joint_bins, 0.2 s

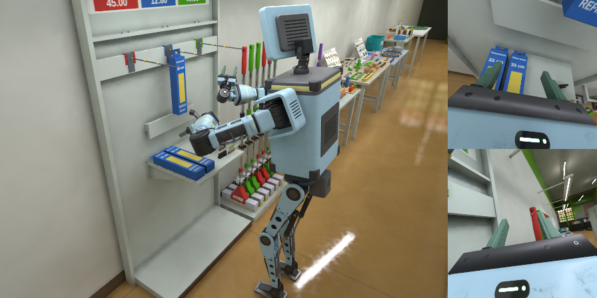R joints 76 18 -74 74 -65 -114 -114, 575 -255 478, 27 -75 60, -94 -34 0, 60. L joints 70 39 -79 105 14 -68 -103, 581 173 198, 83 -1 -56, 0 -100 1, 83. Torso joints 517. Base. Camera -540 1418 961, 51 -73 -46, -82 -57 0

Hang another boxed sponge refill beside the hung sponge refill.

128 128 128 128 128 128 128 140 130 115 126 94 153 142 113 191 128 128 128 128
